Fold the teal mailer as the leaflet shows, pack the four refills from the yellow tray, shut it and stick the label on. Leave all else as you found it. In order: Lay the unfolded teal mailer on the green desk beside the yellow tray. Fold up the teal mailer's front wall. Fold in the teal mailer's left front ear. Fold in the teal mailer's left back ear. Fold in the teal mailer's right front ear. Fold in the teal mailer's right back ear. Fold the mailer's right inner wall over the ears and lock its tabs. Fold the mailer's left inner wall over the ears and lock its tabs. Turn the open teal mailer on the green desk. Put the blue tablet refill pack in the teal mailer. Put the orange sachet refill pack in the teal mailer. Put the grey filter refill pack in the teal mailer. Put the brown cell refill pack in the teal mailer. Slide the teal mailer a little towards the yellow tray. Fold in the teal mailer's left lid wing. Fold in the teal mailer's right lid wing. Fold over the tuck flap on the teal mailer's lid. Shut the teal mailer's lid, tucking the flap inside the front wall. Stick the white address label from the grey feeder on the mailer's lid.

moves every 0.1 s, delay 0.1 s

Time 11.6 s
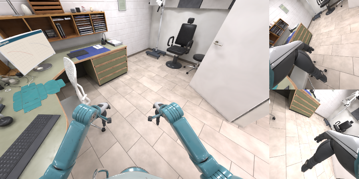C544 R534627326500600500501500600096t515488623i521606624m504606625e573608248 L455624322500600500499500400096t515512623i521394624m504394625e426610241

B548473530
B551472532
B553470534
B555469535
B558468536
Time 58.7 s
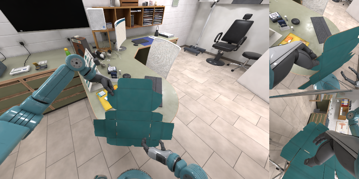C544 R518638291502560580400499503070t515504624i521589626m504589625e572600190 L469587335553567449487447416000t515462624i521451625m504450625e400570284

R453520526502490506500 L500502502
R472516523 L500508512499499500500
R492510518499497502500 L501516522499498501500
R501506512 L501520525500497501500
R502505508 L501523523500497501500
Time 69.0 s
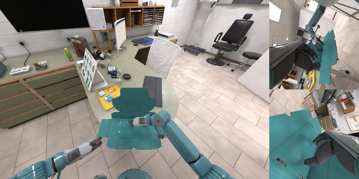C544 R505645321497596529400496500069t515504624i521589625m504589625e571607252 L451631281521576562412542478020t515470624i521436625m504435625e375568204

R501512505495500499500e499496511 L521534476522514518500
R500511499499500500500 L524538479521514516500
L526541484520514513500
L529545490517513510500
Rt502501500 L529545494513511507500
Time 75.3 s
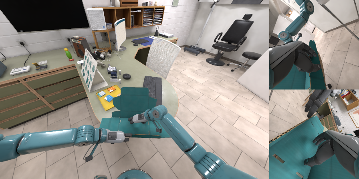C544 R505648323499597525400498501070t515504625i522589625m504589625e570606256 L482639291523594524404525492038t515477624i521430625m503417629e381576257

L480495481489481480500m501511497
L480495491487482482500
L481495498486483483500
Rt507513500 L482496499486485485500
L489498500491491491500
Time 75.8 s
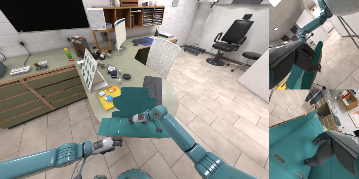C544 R505648323498597525400498501070t515504625i521589626m504589625e570606257 L473636283547587515425548456032t515477624i521430625m504429625e374574237

L496500501497496496500
hold
Rt507514500 L500501501500500500500
hold
hold
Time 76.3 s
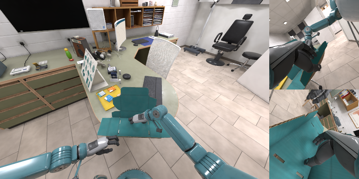C544 R505648323498597525400498501070t515504624i521589626m504589625e570606257 L471636283551585514430550449032t515477624i521430625m504429625e373573235

Ri500495500
hold
L500501502
hold
Ri500495500
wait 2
L493499500494493494500
L485497499488487487500
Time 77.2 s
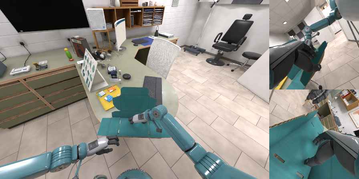C544 R505648323498597525400498500070t515504624i521590625m504589625e570606257 L471635283551585514431550448032t515477624i521430625m504429625e373573234

L481496497485484484500
Rt507514500 L482496498486485485500
L489498499491490491500
L496500501
hold
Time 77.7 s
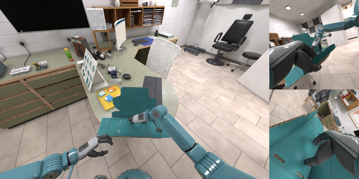C544 R505648323498597525400498500070t515504624i521590625m504589625e570606257 L464633281566574510457549424032t515477624i521430625m504429625e371570228

Ri500494501 L500501501500500500500
hold
Rt507515500 L501501501501501501500t500498500i500503500m500503500
L506503502509507507500t500496500i500505500m500505500
L512506503517513514500t500496500m500505500
L514507503521516518500t500498500i500501500m500501500
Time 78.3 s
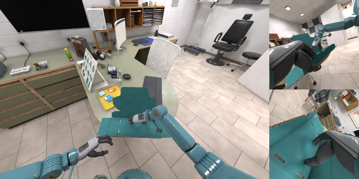C544 R505648323498597525400498500070t515504624i521589626m504589625e570606257 L465634282562577513449552432027t515474624i521433625m504432625e372572229

L515508503522516519500t500493498i499504499m500502499
L515508503522516519500t500498500i500501500m500502500
L515508504522516519500t500495499i500504499m500502499
L516508507521517519500t501490497i500507498m500504499
L518509510520518519500t500501500i500500501m500501500
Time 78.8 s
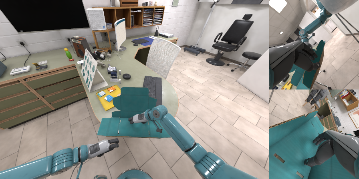C544 R505648323498597525400498500070t515504624i521589626m504589625e570606257 L472639284539586532416548473018t515469624i521437625m504436625e376578236

L520510514518518520500t500498500i500501500m500501500
L520509518514517520500t499506502i500496501m500498501
Ri500494500 L515501524503513515500
L508495528492507508500
L504495529485502504500
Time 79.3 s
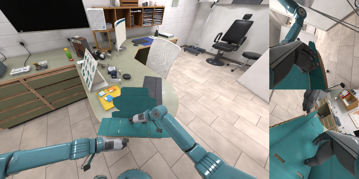C544 R505648323498597525400498500070t515504624i521589625m504589625e570606257 L481641293523588541403522507018t515469624i521437625m504436625e383577260

L502498528484500503500
L501503527487499504500
L501507524490498504500e516486528
L502509519495498505500
L502510515498498506500
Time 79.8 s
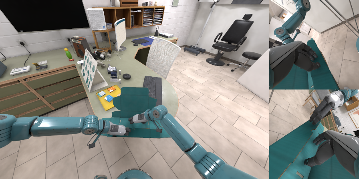C544 R505648323498597525400498500070t515504624i521589625m504589625e570606257 L481643304516597521401515504019t515470624i521436625m505436624e390567278

Ri501494500 L501511513500497507500m499498502
L500513512500497507500m499497503
L499514511500497505500m499495504
R501515498t509514501i502496501 L498514510500497504500m499494505
L497513509m498492505
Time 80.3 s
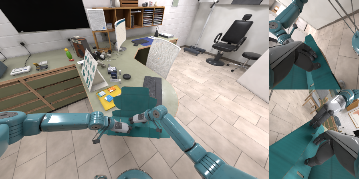C544 R505649324498597526400498501068t514505624i520587625m504589625e570606257 L482644307506598521400505502019t516472624i521436625m505440622e393570281

Rt509513501i503497501 Lm498491506
Ri503498500 Lt499497500m498490507
Rt509512500 L496513509m498489507
R500516497t509512500 Lm498487507
Ri502499500 Lt499496499m498486507
Rt510511500 Lm498485508
Ri502500501 Lt499495499m498484508
Rt510511500 Lm499482509
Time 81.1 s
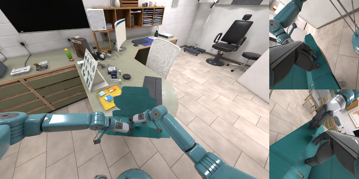C544 R505648324498597526400498501068t514505625i521587625m504589625e570606257 L483644307505597522400505502016t515470624i521436625m504441622e393570281

Rt510510500 Lm498481509
Ri502501500 Lt500499500m498479509
Lm498478509
Rt511510500i502502500 Lt500501500m498477509
Ri502502500
Rt511509500i502503500 Lt500502500m498476509
Lm498475509
Ri502504500
Lt500501500m498474509
Rt511508500
Ri502505500 Lm498474509
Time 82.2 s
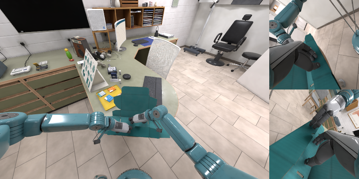C544 R505648324498596526400497501068t514505624i521588626m504589625e571606257 L482644307505597522400505501017t515470624i521436625m504440623e393570280

Lm498473509
Rt512508501
Ri502506500 Lm498472509
Rt512507501
hold
Lm497471508
Ri502506499
Rt512506500
Rt513506500i501505499 Lm497471508
hold
L498512509498499501500
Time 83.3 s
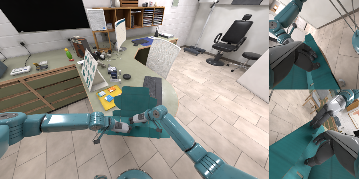C544 R505648324498597526400498500071t514505624i522591625m504589625e571606258 L482644307505597522400505501018t515470624i521436625m504438622e393570280

Ri500502500 L496509508497499498500
L494505506496499495500t500504500i500496500m498467507
Ri500501500 L493500501496496490500t500506500i500493500m498465506
Rt514507500i500501501 L495496494497494487500m498467504
L497494483498495491500m498480501
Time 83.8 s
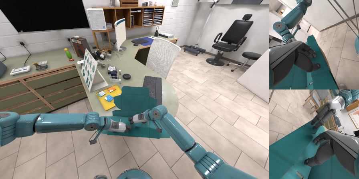C544 R505648323498597526400498500071t515504624i522591625m504589625e570606257 L480643305517597519402518498041t515475624i521431625m503408629e388567276

Ri500500501 L499492476500498496500m499491500
R501515497 L499496475501499499500m500499500
R501514497i499499500 L497501477501498498500m500505500
L491500475497490490500m501519499
Ri499499500 L483496474493483481500m502522498
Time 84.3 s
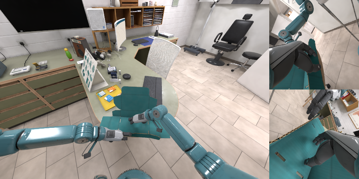C544 R505648323498597525400498500071t515504624i522591626m504589625e570606256 L478640292525595520404527491043t515476624i521429625m502408629e381572261

Ri499498500 L479495481489481480500m502521497
L480495492486482482500m501513497
L481496499485483484500
R501515497i500497500 L481496499485483484500
L481496498484484484500
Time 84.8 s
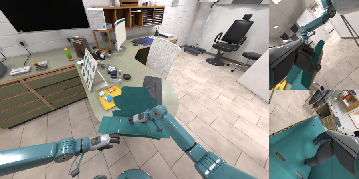C544 R505648323498597525400498499071t515504624i521591625m504589625e570606257 L469637286549586511426548453032t515476624i521429625m504429625e372568246

L481496499484484484500
Rt514508501 L481496499485484485500
Ri499497500 L483497498486485486500
Ri499496500 L489499499491490491500
L496500500
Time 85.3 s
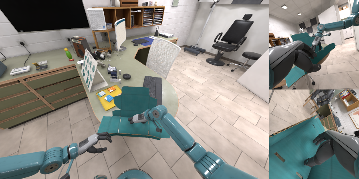C544 R505648323498597526400498500071t515503624i521590625m504589625e570606257 L461634284567574506454548425032t515476624i521429625m504430625e370564241

Rt514509500
hold
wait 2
Rt514510500i500496501 L493503505491496495500
L486506509482491490500
Ri501496501 L482507511478489489500
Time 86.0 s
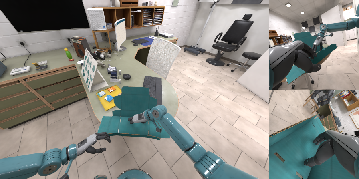C544 R505648323498597526400498500071t515503624i521590625m504589625e570606257 L459635285571571503460544419032t515476624i521429625m504430625e369563242

L482507510477489489500
L482507510477489489500
L483507510478489488500
Rt513510500 L490509509479490489500
L499511506480491490500
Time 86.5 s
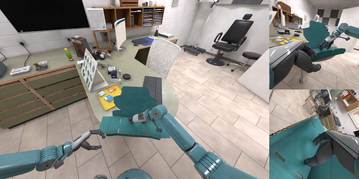C544 R505648323498597526400498500071t516504624i521590626m504589625e570606257 L450637290584553493484513402032t515476624i521429625m504430625e370562244

Ri500495500 L514514503487494494500
L525516504
Rt512511500 L524511514
L520505524
Ri500499500 L520505526m500497502
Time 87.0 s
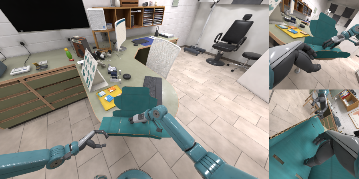C544 R505648324498597526400498500070t516502624i521586625m504589625e571606257 L457642295589546494493500400031t515476624i522430625m504431624e375570249

L515501526
Rt511512501i500499500 L512500520
R501514497i500499501 L515500516500500500500i500499501
L519500510m500501499
Rt510512501i501500501 L521501504
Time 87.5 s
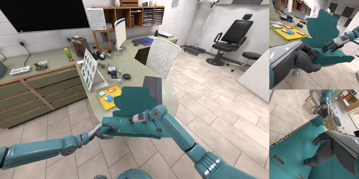C544 R505648323498597525400498500069t516504625i521587625m504589625e570606257 L465643305589545492492499400031t515476624i521431625m504429626e379575254

L523502499i500498501
R501515497i501501500 L523502496t500498500i500503500m500503500
L515502497t500496500i500506499m500504500
R501514497t509511500 Li500502499m500504500
Ri500501500 Lt500497500m500505500
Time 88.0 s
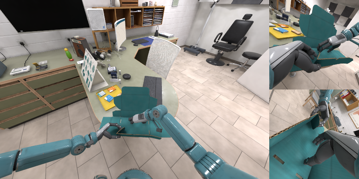C544 R505648323498597525400498500069t516505625i521588626m504589625e570606257 L475644304589546492492499400026t515474624i521433625m504433625e382581252

Rt508510500i500502500 Lt500502500m500505500
hold
Ri500502499 Lt501495499i500502499m500501499
Lt501492499i500503500
Rt508509500 Lm500500499
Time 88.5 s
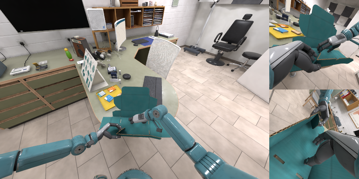C544 R505648323499597525400498500069t516505625i521589625m504589625e570606257 L475644304589546492492499400025t515474624i521433625m504437625e382581251

Rt508509500 Li500503500m500502499
Rt507509500i501502500 Lt500494499i500505499m500502500
Lt500493498i500506498m500503499
Ri501502501 Lt500491498i500506498m500503500
Rt507508500 Lt500491498i500505499
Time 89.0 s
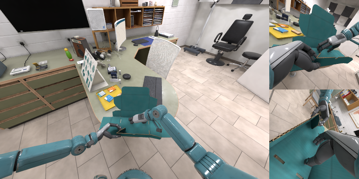C544 R505648323499597525400499500069t516505624i521589625m504589625e570606257 L475644304589546492492499400017t515469624i521436624m504439624e382581251

Lt500491498i500505499m500502500
Lt501490497i500506499m500502499
Ri501503500 Lt501490497i500506498m500503499
Rt506508501 Lt501489497i500506498m500503499
Li500506498m500503500
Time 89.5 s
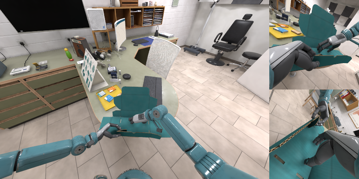C544 R505648323498597525400498500069t515505624i521589626m504589625e571606257 L475644304589546492492499400007t516464622i521441623m504443623e382582251

Lt500489497i499506499
L498500502t500493498i500504499
Ri501504500 L491500503t500499500i500501500m500499500
L482500503t500502500i500499500
L475501504t500502500i500497500m500497500
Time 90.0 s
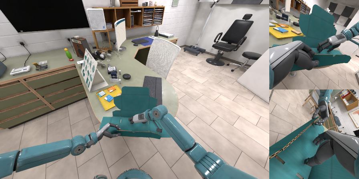C544 R505648323498597525400498501069t515505624i521589626m504589625e570606257 L473644304589546492491499400004t516462623i521443623m504444623e381579252

L473501504t500502500i500496500m500497500
L474501503t500503500i500496500m500496500
Rt506507500 L473500503t500510501i500491501m500490501
L466496507t500510501m500490501
Rt505507500i502504499 L461491514t500509501i500493501m500491501
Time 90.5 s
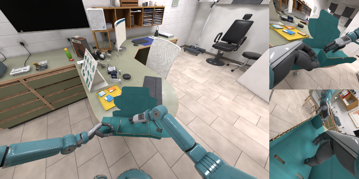C544 R505648323498597525400498501069t515505624i521589626m504589625e571606257 L459643305589546492492499400018t516469623i521436624m504437624e376570254

Ri502505499 L466490527i500496501m500496501
Rt505507501 L476491539t500503501m500498501
L487494550e512494531
Ri501503500 L496496556
Rt506508501 L503498559
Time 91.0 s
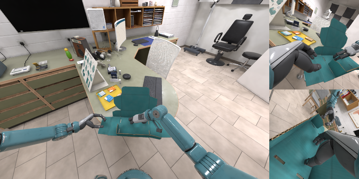C544 R505648323499597525400498501070t515504624i522591625m504589625e571606257 L446638324589545492491499400032t515476625i521430625m504430625e379565266

Ri501502500 L507499555
Ri501501500 L506500536
hold
hold
Ri500500501
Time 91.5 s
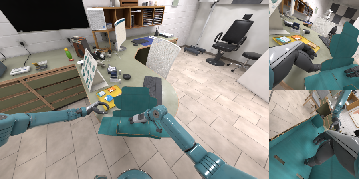C544 R505648323499597525400498501070t515504624i522591625m504589625e570606257 L448638342589545492491499400032t515476625i521430625m504430625e387566276

hold
hold
L499502501
hold
Ri501500500
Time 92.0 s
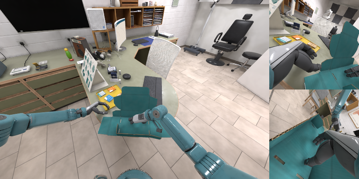C544 R505648323498597525400498500070t515504624i521590626m504589625e571606257 L447638342589546492492499400032t515476625i521430625m504430625e387566276

hold
hold
Ri500499500 L510504518
L522508534
L535512532
L538515517
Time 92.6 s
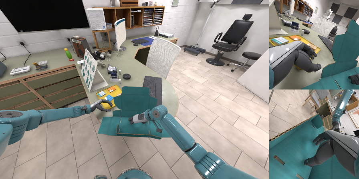C544 R505648323498597525400498501070t515504624i521590625m504589625e570606256 L455641351589545491491499400032t515476625i521430625m504430625e398571283

L528512495
L514506478
L505501472
Ri501499500 L505500475
Ri501498500 L509500480
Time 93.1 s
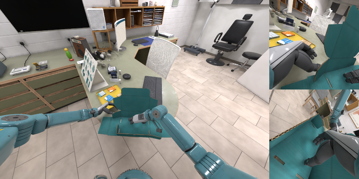C544 R505648323498597525400498500071t514504624i521590625m504589625e571606257 L464643342589546492492499400031t515475625i521430625m504430625e395573278

L514501482t499502499
L518501487
L521502493t500504500
L524501497
R501514498 L524500500t501500501i500502500m500503500
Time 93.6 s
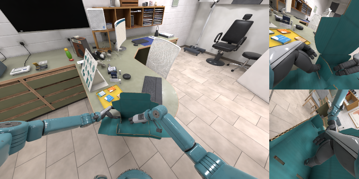C544 R505648323498597525400498501071t515504624i521590625m504589625e571606257 L473643336589546492491499400032t514477624i521430625m504430625e394577275

L516500501t501500500i500504500m500505500
Lt501501500m500505500
Li500504500m500505500
R502514498t506509500i500498500 Li500499500m500505500
Lm500505500
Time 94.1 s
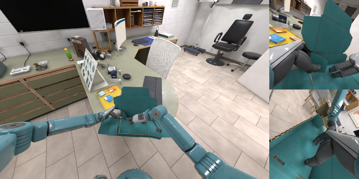C544 R505648323498597525400498501071t514503624i521590625m504589625e570606257 L477643336589546492491499400028t515478624i521433625m504437625e396578275

Lm500505500
Rt507510501i501497501 Lm500505500
Lt501495500i500503500m500501499
Lt501486498i500508498m500503498
Lt502480495i500512496m501506496
Li500511497
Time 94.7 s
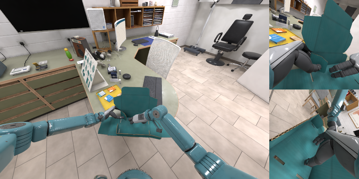C544 R505648323498597525400498501071t515504624i521590626m504589625e571606256 L477643336589546492492499400020t515472624i521435625m504440625e396578275

Lt501487496i499511497m500509497
Ri500496500 Lt500492498i499510497m500509497
Lt500492498i499510497m500508497
Lt500490497i500509497m501507497
Lt501487495i500511496m501510496
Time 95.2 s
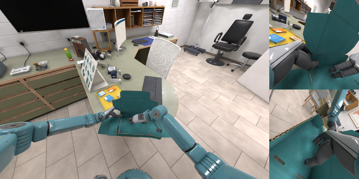C544 R505648323498597525400498501071t514504624i521590625m504589625e570606256 L478643336589545492492499400001t516462621i520444623m504446623e396578275

Lt501486495m500511496
Rt507511500 Lt500485495i499512496m500511496
Lm500511495
Lt500483494i499512496m501512495
Lt501482493i499513495
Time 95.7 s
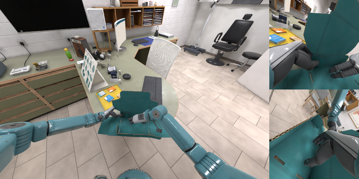C544 R505648323498597525400498500071t514504624i521590625m504589625e570606257 L477643337589545492492499400000t516462622i521445624m503448625e395578275

Lt500486495i500510496m501509496
Ri501495501 L500503500t500495498i500503498m502503498
Rt508511501 Lt501500500i500499500m502499500
Lt500501500i500498500m501498500
Ri501495500 Lt500502500i500498500m500498500
Rt508512501 Lt500502500i500498500m500498499
Lt500502500
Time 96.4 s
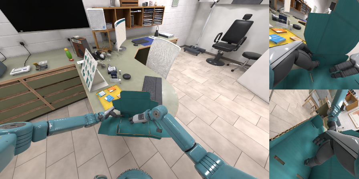C544 R505648323498597525400498501071t515504624i521590626m504589625e571606257 L477643336589546492492499400006t516464623i521442624m503445625e396578275

Lm500499499
L499501501t499502499i500498499m500498499
L492501502t499511501i500489500m501486500
L483501504t499514501i500486500
Ri500494500 L477500504t499515501i500488501m501489501
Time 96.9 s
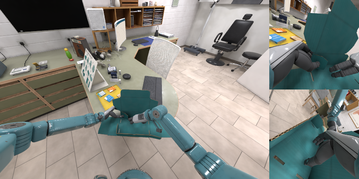C544 R505648323498597525400498501070t515504625i521590625m504589625e570606257 L475643337589546492492499400020t515471623i521435624m504437624e394577275

L475500503t500505501i500497501e493488503
L474501503t500499501
L472500501t500496501
Ri500495501 L463497486499500498500
L455493473499500496500
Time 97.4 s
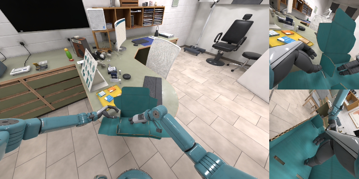C544 R505648323498597525400498501070t515504625i521589625m504589625e570606257 L461643337589545492492499400033t515478625i521429625m504430625e388571273

Rt507512500 L468494478
hold
hold
Ri501496500
L500501501
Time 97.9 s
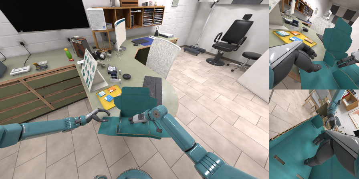C544 R505648323498597525400498500070t515504624i521589626m504589625e571606257 L451641329590542492492499400033t515477625i521429625m504430625e383569269

hold
R501505496t502509500i500494500m500494500 L505497500504504503500t500505499i501494500m500494500
R502489491t501513500i500489500m500489500 L513490499511512509500t500511499i501489500m500488500
R510474484498505506500t500512500i500488500m500488500 L520483498516518513500t500513500i500487500m500487500
R525464476496514514500t499511500i500488500m500488500 L522481496518520515500
R536465469493520519500t499503500i500497500m500499500e530506448 L523481495518520515500
